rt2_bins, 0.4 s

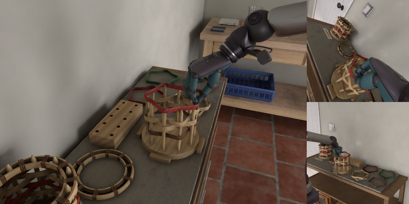R 487 44 181, 13 0 -99, 86 51 11, 0, tips 15 42 124, 22 54 125, 6 53 125, -10 43 56, -22 42 51. Base. Camera 390 637 525, 31 -80 -52, -93 -36 1

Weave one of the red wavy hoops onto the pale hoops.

0 128 128 114 129 132 128 255 128 128 128 128 128 128 128 128 128 128 128 128 128 128 128 128 128 128
